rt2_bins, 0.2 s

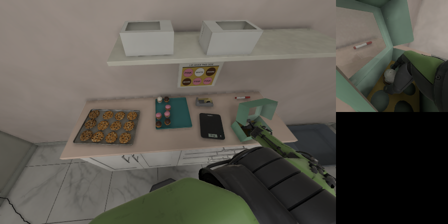R 307 -718 37, 48 -9 -87, -1 -100 10, 36, tips 16 11 124, 16 81 126, 6 43 74, -10 40 65. Base. Camera 119 -25 765, 56 -20 -80, -34 -94 0

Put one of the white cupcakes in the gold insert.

0 127 128 132 128 128 126 151 127 127 128 128 128 128 128 128 128 128 128 128 128 128 128
